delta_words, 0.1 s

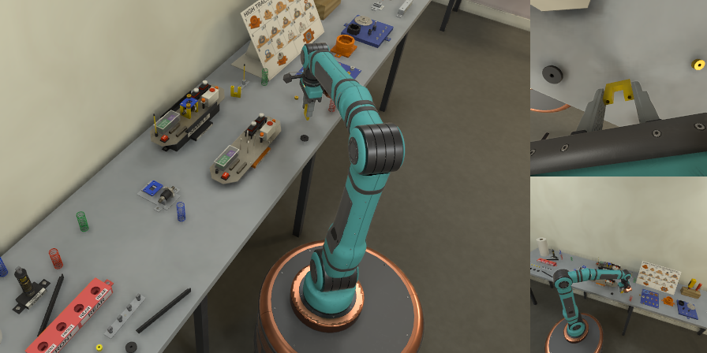R 224 1215 1480, 0 100 0, -24 0 97, 37. Camera 2125, 4 73 68, 100 -6 0

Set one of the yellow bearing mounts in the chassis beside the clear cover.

R left 28 up 41 near 25 ccw 6 close 6
